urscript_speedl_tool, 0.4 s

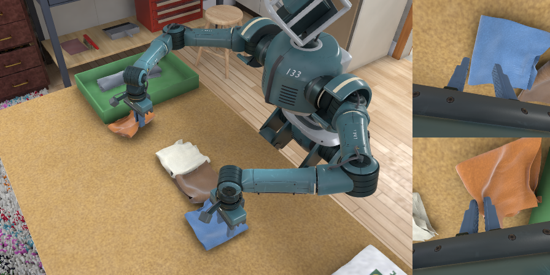R -237 937 1070, -3 100 4, -70 -5 71, 11. L 61 938 624, -1 100 3, -51 -4 86, 40. Base. Camera 999, 0 69 73, 100 -1 0

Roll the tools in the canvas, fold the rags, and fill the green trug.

speedl(in_tool([-0.002, 0.036, -0.142, 0.04, 0.00, -0.18]), a=5) # right
rq_move(236) # right
speedl(in_tool([0.000, 0.000, 0.000, 0.00, 0.00, 0.00]), a=5) # left
rq_move(162) # left
set_base([0.000, 0.000, 0.000])
